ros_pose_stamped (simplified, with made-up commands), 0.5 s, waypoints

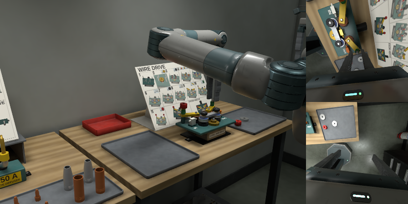R 433 -350 321, 0 0 -100, 0 -100 0, 128. L 582 53 140, -1 0 -100, 100 9 -1, 34. Base. Camera -433 881 499, 85 -44 -29, -46 -89 1
right_pose: {position: {x: 0.4334, y: -0.3496, z: 0.3208}, orientation: {x: -1.000, y: 0.000, z: 0.001, w: 0.001}}
right_gripper: {position: 0.1280}
left_pose: {position: {x: 0.5819, y: 0.0528, z: 0.1398}, orientation: {x: -0.673, y: -0.739, z: 0.004, w: 0.001}}
left_gripper: {position: 0.0338}
base: {forward: 0.0000, left: 0.0000, turn_left: 0.000}

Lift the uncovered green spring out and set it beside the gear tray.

right_pose: {position: {x: 0.4334, y: -0.3503, z: 0.3205}, orientation: {x: -1.000, y: 0.000, z: 0.001, w: 0.000}}
left_pose: {position: {x: 0.5832, y: 0.0539, z: 0.1158}, orientation: {x: -0.688, y: -0.725, z: 0.003, w: 0.001}}
base: {forward: 0.0000, left: -0.0001, turn_left: 0.000}
